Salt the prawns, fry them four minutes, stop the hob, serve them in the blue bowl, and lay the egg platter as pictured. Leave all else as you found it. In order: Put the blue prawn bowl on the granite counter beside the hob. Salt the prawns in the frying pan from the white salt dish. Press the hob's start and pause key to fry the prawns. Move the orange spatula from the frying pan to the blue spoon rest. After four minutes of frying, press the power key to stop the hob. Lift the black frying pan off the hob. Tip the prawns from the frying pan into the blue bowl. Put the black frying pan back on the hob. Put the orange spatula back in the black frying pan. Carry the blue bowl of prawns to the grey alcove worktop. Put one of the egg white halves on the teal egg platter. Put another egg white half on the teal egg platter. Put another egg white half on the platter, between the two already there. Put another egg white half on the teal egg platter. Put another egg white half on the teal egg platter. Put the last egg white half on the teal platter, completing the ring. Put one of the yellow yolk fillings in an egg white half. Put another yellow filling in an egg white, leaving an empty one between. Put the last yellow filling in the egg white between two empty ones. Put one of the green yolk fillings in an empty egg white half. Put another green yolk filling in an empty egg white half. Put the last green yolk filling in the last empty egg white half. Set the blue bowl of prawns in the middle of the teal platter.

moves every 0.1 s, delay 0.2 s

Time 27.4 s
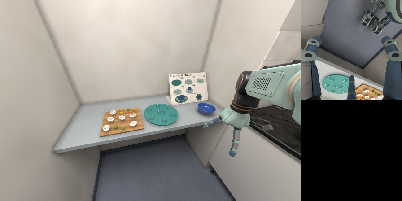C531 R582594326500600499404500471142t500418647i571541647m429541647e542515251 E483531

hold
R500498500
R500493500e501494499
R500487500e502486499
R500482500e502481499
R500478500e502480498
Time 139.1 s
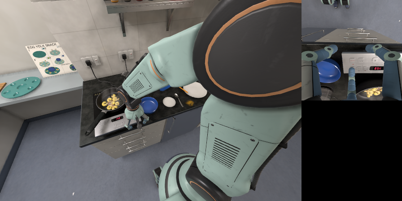C551 R479635317500600500401500515075t500454646i539522647m460523647e526512277 E480552

hold
hold
hold
hold
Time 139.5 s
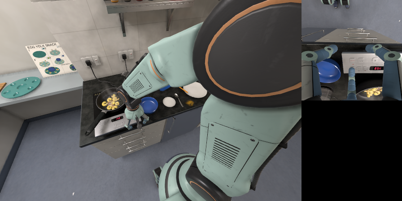C551 R479635317500600500401500515075t500454646i539522647m460523647e526512277 E480552

hold
hold
hold
hold
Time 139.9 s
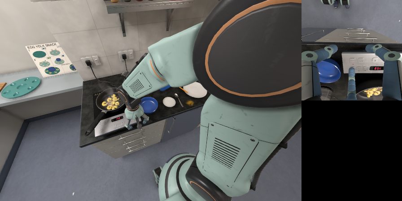C551 R479635317500600500401500515075t500454646i539522647m460523647e526512277 E480552

hold
hold
hold
hold
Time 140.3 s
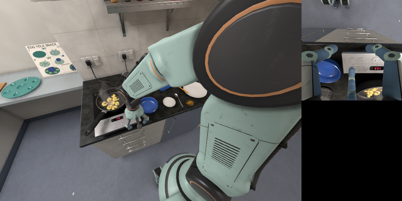C551 R479635317500600500401500515075t500454646i539522647m460523647e526512277 E480552

hold
hold
hold
hold
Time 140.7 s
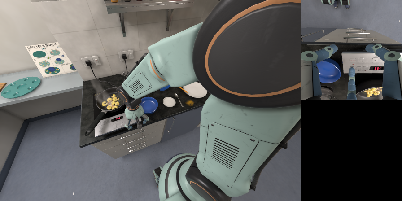C551 R479635317500600500401500515075t500454646i539522647m460523647e526512277 E480552

hold
hold
hold
hold
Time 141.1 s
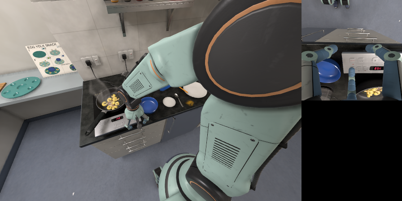C551 R479635317500600500401500515075t500454646i539522647m460523647e526512277 E480552

hold
hold
hold
hold
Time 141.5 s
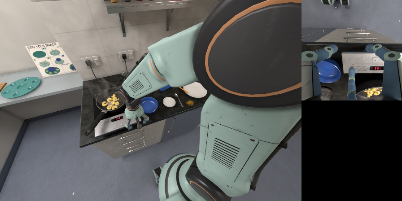C551 R479635317500600500401500515075t500454646i539522647m460523647e526512277 E480552

hold
hold
hold
hold
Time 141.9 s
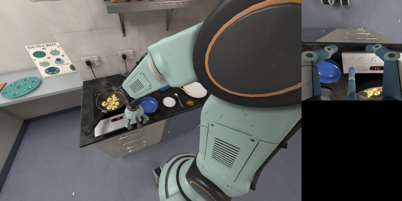C551 R479635317500600500401500515075t500454646i539522647m460523647e526512277 E480552

hold
hold
hold
hold
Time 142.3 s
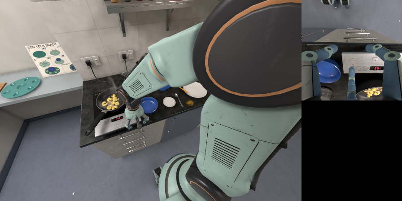C551 R479635317500600500401500515075t500454646i539522647m460523647e526512277 E480552

hold
hold
hold
hold
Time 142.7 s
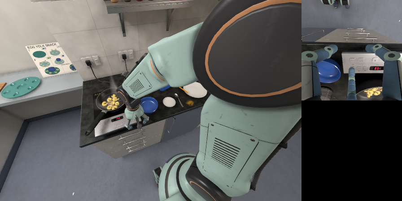C551 R479635317500600500401500515075t500454646i539522647m460523647e526512277 E480552

hold
hold
hold
hold
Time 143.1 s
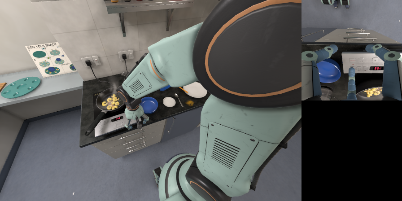C551 R479635317500600500401500515075t500454646i539522647m460523647e526512277 E480552

hold
hold
hold
hold
